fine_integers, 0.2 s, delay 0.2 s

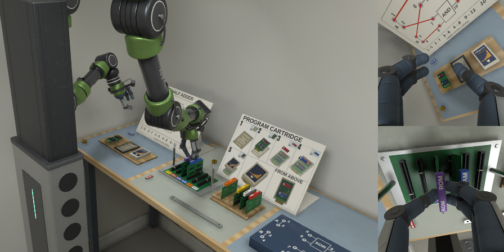R 532 -14 901, 1 -12 -99, -2 -99 12, 5, tips 0 -10 142, 12 12 145, -12 11 145. L 462 328 1074, 66 13 -74, -50 -67 -56, 37, tips 0 28 146, 12 -26 147, -12 -26 147. Base. Camera -629 -1091 1754, 66 63 -41, 70 -71 5
53175,-1376,90070,30201,-288,131,470,0,-1027,14214,1151,1161,14514,-1151,1146,14537,46229,32784,107373,-24129,9953,-8303,3675,0,2760,14559,1152,-2624,14659,-1152,-2625,14659,0,0,0

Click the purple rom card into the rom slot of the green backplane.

53312,-1486,90452,30190,-262,-9,0,0,1856,12406,1152,-1561,13088,-1152,-1630,13161,46558,32786,107292,-24136,9962,-8276,3657,0,2803,14513,1151,-2621,14623,-1151,-2621,14623,16,9,0
